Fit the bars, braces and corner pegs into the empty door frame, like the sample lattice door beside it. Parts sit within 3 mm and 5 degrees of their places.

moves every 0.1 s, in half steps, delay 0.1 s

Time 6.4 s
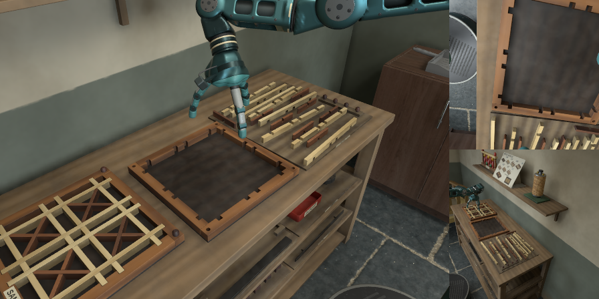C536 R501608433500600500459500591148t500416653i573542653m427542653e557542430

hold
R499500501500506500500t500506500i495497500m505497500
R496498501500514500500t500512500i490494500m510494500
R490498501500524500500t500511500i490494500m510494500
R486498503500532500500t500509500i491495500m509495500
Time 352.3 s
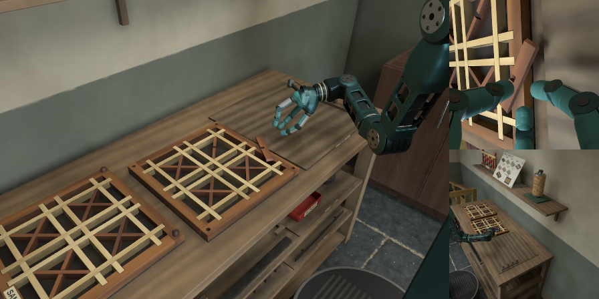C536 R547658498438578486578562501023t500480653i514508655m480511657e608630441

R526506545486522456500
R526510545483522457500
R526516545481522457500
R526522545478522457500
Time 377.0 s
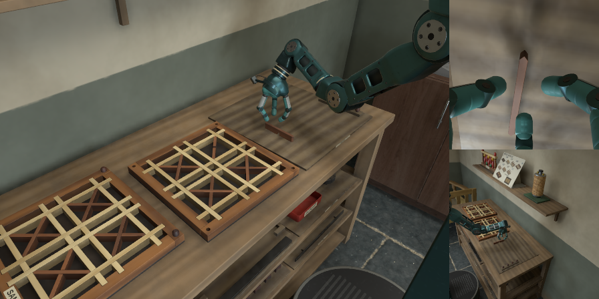C536 R544665525500600495594502534041t500471652i525514653m475514653e588619475

R512502484500556517500
R512502484502556518500
R512502484503556517500
R514502483506556517500
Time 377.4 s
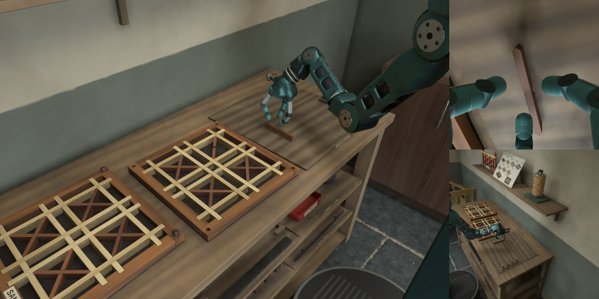C536 R547665522485599498599515494041t500471652i525514653m475514653e596629463

R512504484507556515500
R511506483507556515500
R511506483509554514500
R510504484510548512500
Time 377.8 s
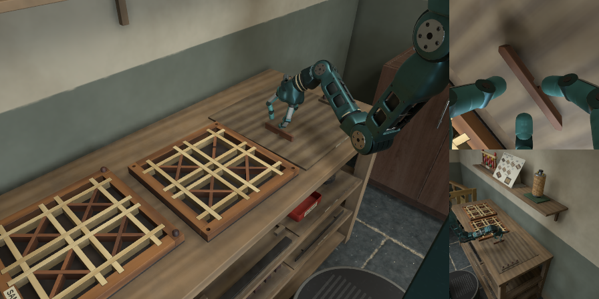C536 R549666519475596511586527456041t500471652i525514653m475514653e602637447

R507504487509540508500
R504504490507528504500
R503504494506520503500
R503504497
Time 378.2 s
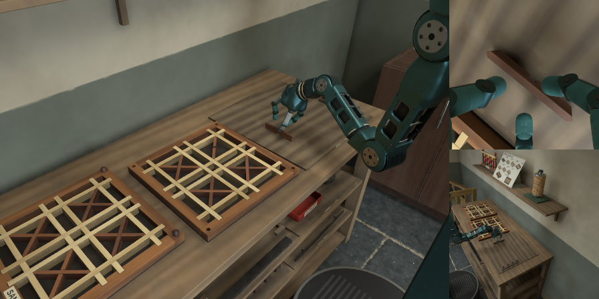C536 R551666517474593524568536436041t500471652i525514653m475514653e605640435

hold
hold
R500500500500500500500t500488500i492496500m507496500
hold
Ri492495500m508496500
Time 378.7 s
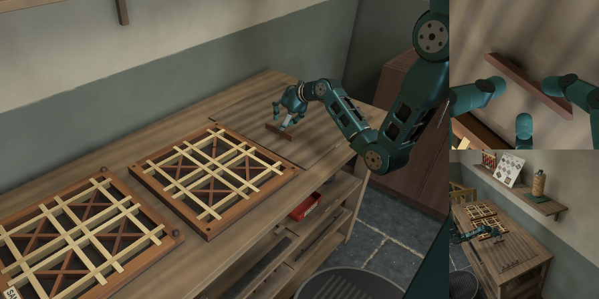C536 R551667516474593527564537433041t500469652i524514653m476514653e606640434

Rm505497500
hold
hold
hold
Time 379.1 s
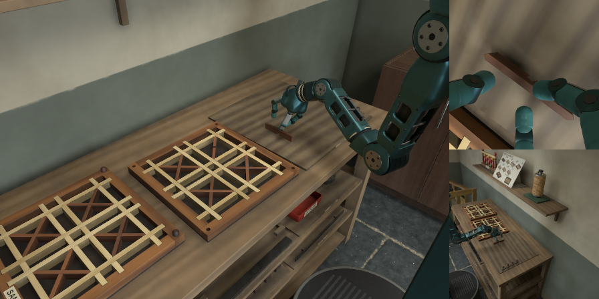C536 R551667516474593527564537433035t500459652i516509653m484509653e606640433

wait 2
R500512500
R501522499
R501530499
R500530500
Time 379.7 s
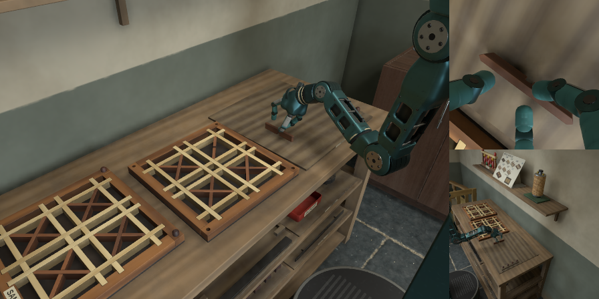C536 R551670516474593527564537433035t500459652i516509653m484509653e607640433

R500524500
R500516500
R500508500
hold
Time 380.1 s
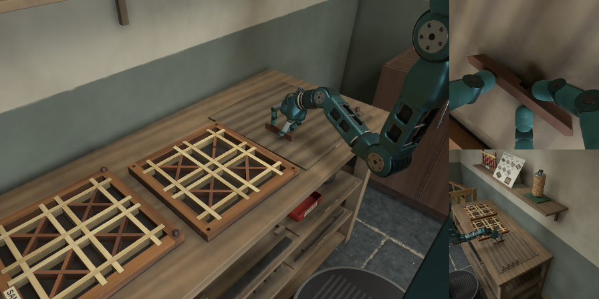C536 R551674516474593527564537433035t500459652i516509653m484509653e607640432

hold
Ri495497500m505497500
hold
hold
hold
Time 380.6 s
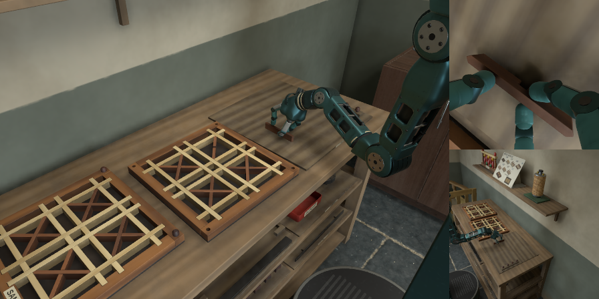C536 R551674516474593527564537433030t500459652i512507653m488507653e607640432

Ri496498499m504498499
Ri495497498m505497498
Ri494496497m506496497
Ri493496496m507496496
Ri492496495m508495495
Ri492495495
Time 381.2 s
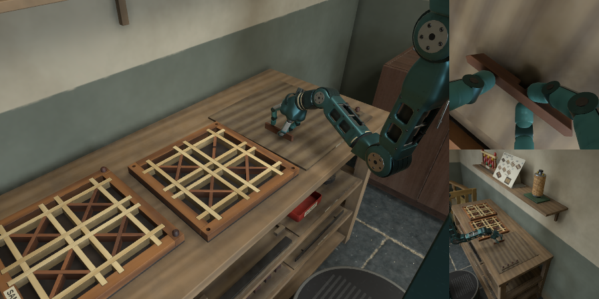C536 R551674516474593527564537433028t500459652i511506653m489506653e607640432

hold
hold
R500492500
R500484500
R500472500
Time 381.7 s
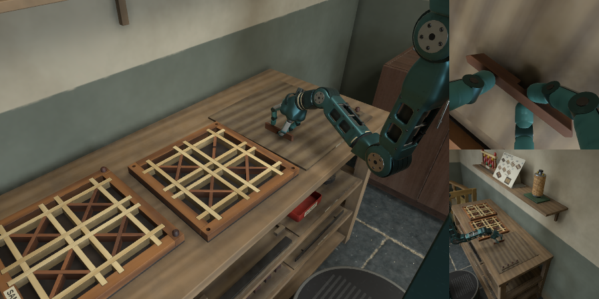C536 R551674516474593526564537433027t500459652i511506652m489506653e607640432

R500464500
R500464500
R500472500
R500486500
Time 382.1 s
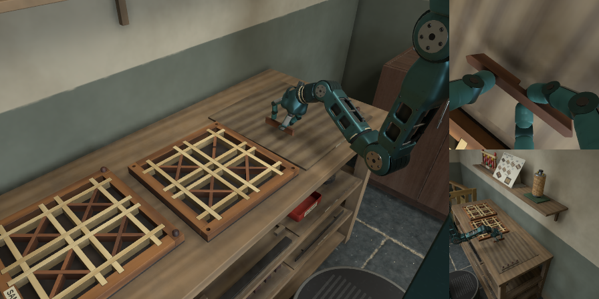C536 R551667516474593527564537433027t500459652i511506652m489506653e606640433

R500494500
hold
hold
R484490493500494500500
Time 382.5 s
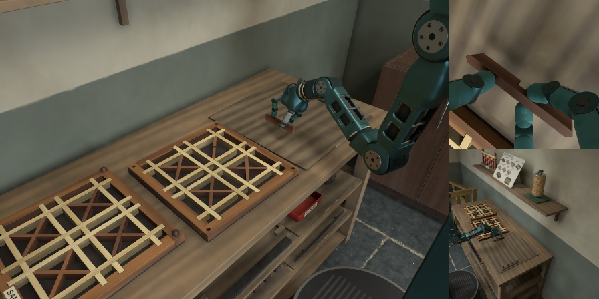C536 R551665516474593527564537433027t500459652i511506652m489506653e606640434

R466480487500488500500
R441474477501478501500
R423478468500470500500
R413484464500466500500
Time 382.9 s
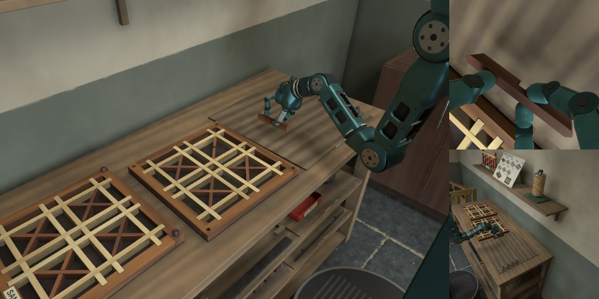C536 R542662513471593524571538441027t500459652i511506652m489506653e604640436

R411488465500464500500
R413494464499464501500
R413498464499466501500
R414504465499466501500
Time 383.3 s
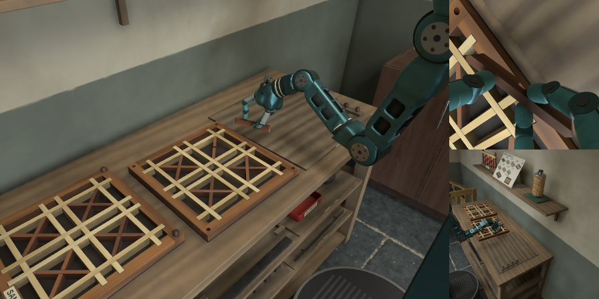C536 R524660505466593516584537461027t500459652i511506652m489506653e598638441

R414508465500466500500
R414516465500466500500
R414520465499466501500
R426522471499470501500
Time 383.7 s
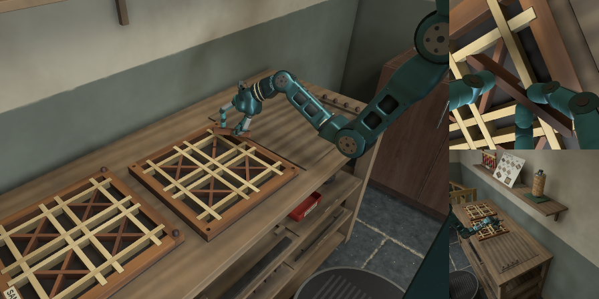C536 R506662497464593507591536483027t500459652i511506652m489506653e589635446

R441522477500476503500
R460520484501484501500
R476518488500490500500
R489510495
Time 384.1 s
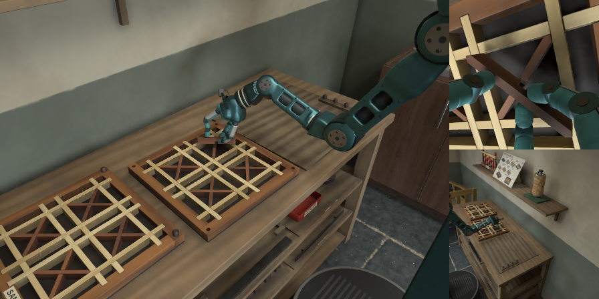C536 R494667493463593501593537497028t500459652i511506652m489506653e582631449

hold
R500500500
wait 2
R500502500
R500506500
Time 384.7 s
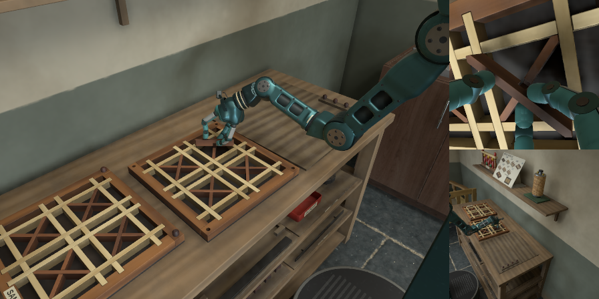C536 R493668492463593501593537498028t500459652i511506652m489506653e581631449

R500508500
R500508500
R500510500
R500514500
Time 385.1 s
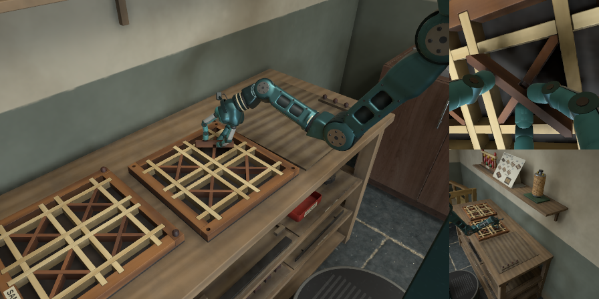C536 R493669492463593501593537498028t500459652i511506652m489506653e581631449

R500510500
hold
hold
R500508500
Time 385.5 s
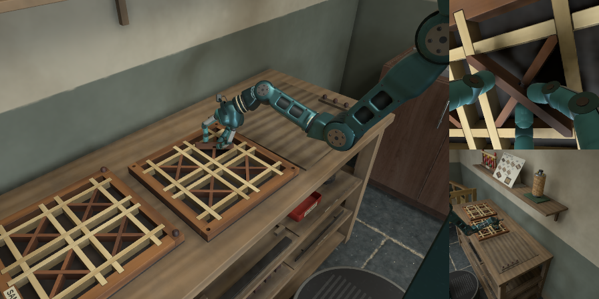C536 R493671492463593501593537498028t500459652i511506652m489506653e581631449

R500516500
R500518500
R500514500
hold
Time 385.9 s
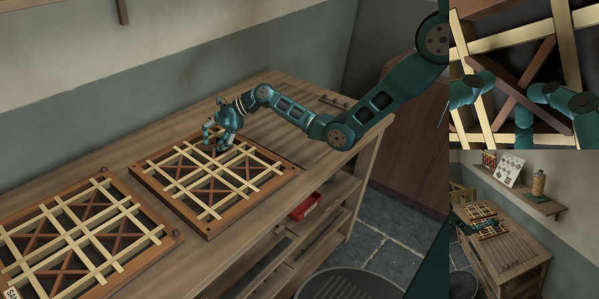C536 R493674492463593501593537498028t500459652i511506652m489506653e581631449

hold
hold
Ri506503500m494503500
hold
Ri506504499m494504499
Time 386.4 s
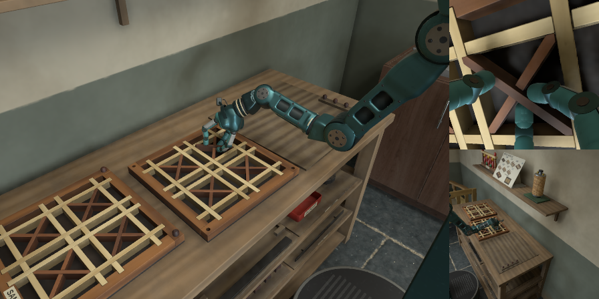C536 R493674492463593501593537498028t500459652i511507652m488507652e581631449

Ri504502500m496502500
Ri500500501m499500500
Rm501499501
Ri498499501
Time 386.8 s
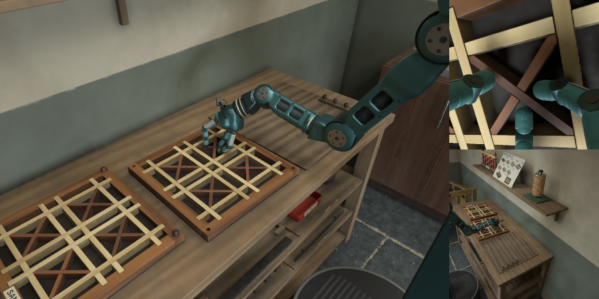C536 R493674492463593501593537498037t500459652i517510652m483510652e581631449

Rm502499500
hold
hold
R500478500t500505500i502501499m499501500
R506456503t500511500
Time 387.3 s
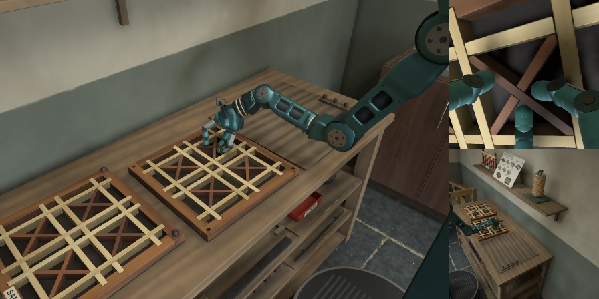C536 R493674492463593500593537498034t500459652i515509653m485509652e581631449

R529456513500504497500t500511500i502501500
R557474524500510494500t500512500
R583484538500514494500t500512500
R597486543498514493500t500502499i496498498m503498498
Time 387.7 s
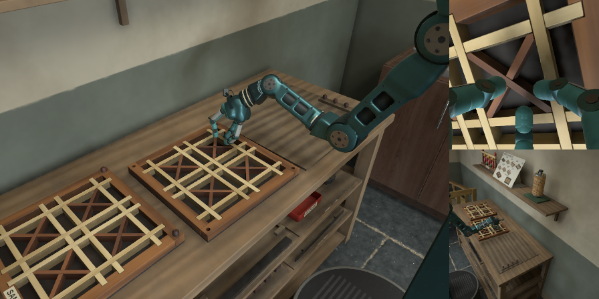C536 R501667495465594502593535493028t500473652i517510653m483510653e584632449

R603488546498516490500t500507496i487493493m512493493
R603490546498516490500t500503500i501500500m499500500
R602492547500516492500t500507499i495497498m505497498
R602494547498516490500t500512496i489494494m511494494
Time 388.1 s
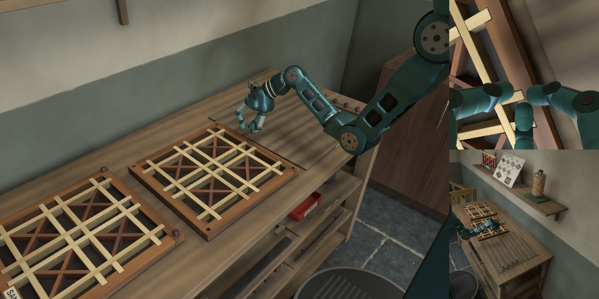C536 R523664505471595505594530482015t500480651i512507650m489507650e592635449

R603494546498518490500t500498501i504503502m495503502
R603494546497518492500t500497503
R603494546497516492500t500494504
R602494547497516492500
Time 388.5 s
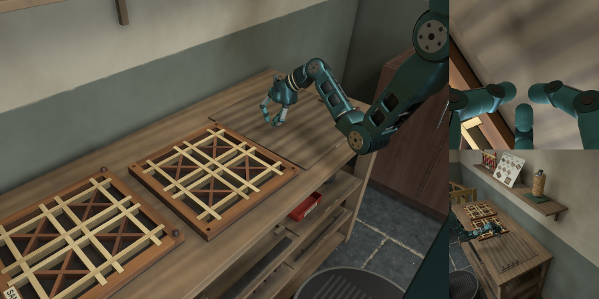C536 R545663515477597507592524470018t500481652i514508651m486508651e599636450

R602496547498516490500
R602498547498516490500
R603498546497516492500
R604498547497518492500
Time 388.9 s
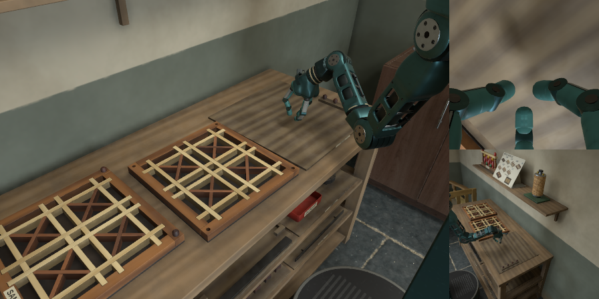C536 R566662525483598507590518459022t500481653i516509652m483510652e604635453

R604500547496518490500
R603502549496516490500
R602502547496516493500
R602502547496516493500
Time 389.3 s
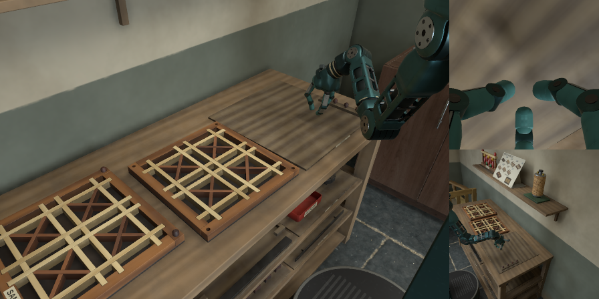C536 R588662535490599506585512448022t500481653i516509652m483510652e610632460

R602502547497516492500
R603504546497516492500
R603506546496518493500
R602506547496518493500
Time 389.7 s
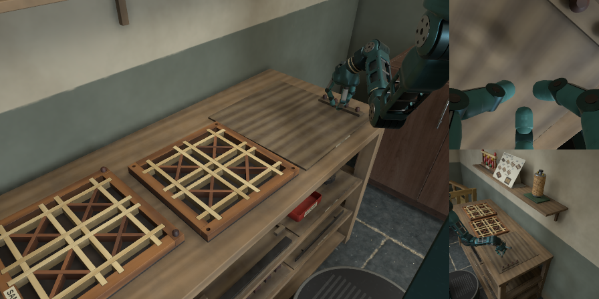C536 R610663544495600503578506438022t500481653i516509652m483510652e617628468

R589506540496514493500
R571508532497510494500
R551508524498508496500
R534508516498506496500
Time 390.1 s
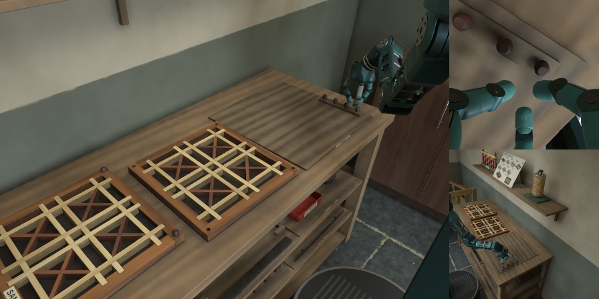C536 R627665552499600500572501431022t500481653i516509652m483510652e624621476

R517504508
hold
R500500500
hold
R500502500
R503512503
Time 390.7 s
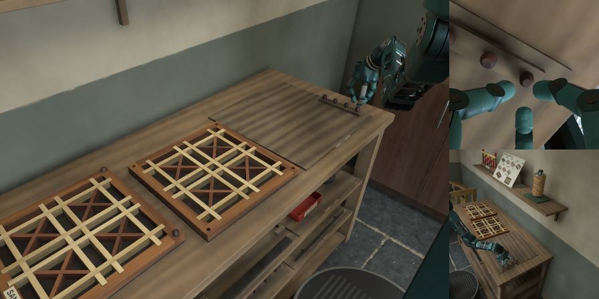C536 R631666554500600500571500430022t500481653i516509652m483510652e626619479

R507522507
R507528507
R503528503
R500524500
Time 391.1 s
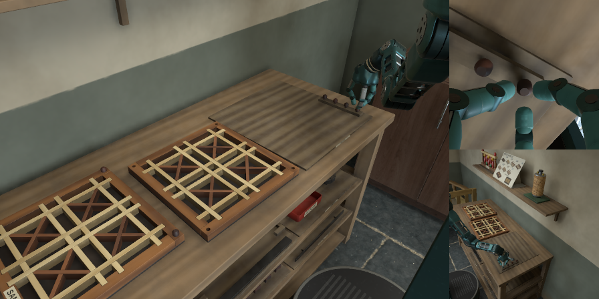C536 R632670555500600500571500430022t500481653i516509652m483510652e627618479

R499516499
R500508500
hold
hold
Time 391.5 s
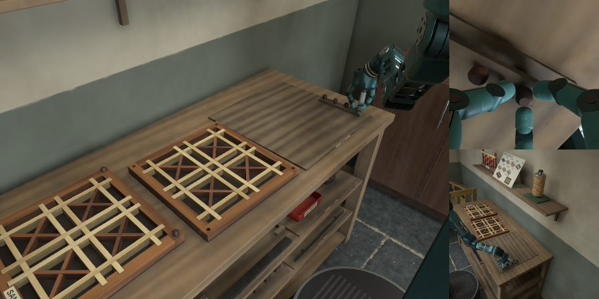C536 R632673555500600500571500430022t500481653i516509652m483510652e627618479

hold
Rt500505500i496498500m504498500
hold
Rt500505500i496498500
Rt500503498i496498498m504498498
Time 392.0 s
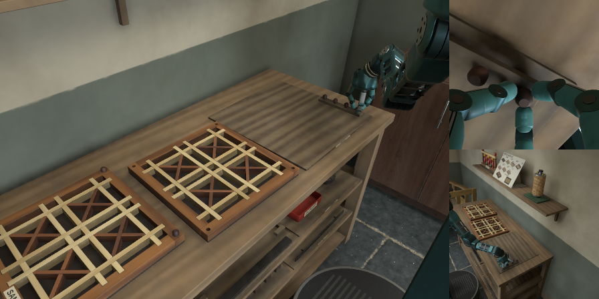C536 R632673555500600500571500430017t500484653i514508652m485509652e627618479

Rt500511494i487492492m513492492
Rt500517490i479488486m521488486
Rt500515492i481489488m519489488
Rt500516491i479488486m521488486
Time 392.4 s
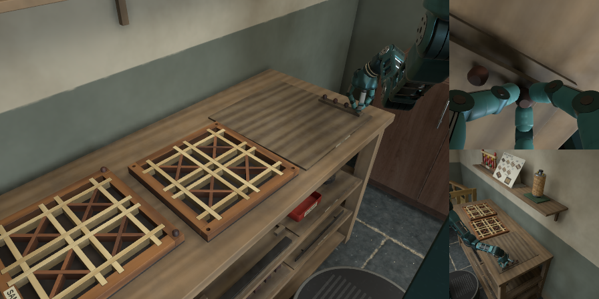C536 R632673555500600500571500430013t500486651i512507651m487508651e627618479

R499496499t500517490i478487485m522487485
R499488499
R500478500t500518490
R500470500i477487484m523487484
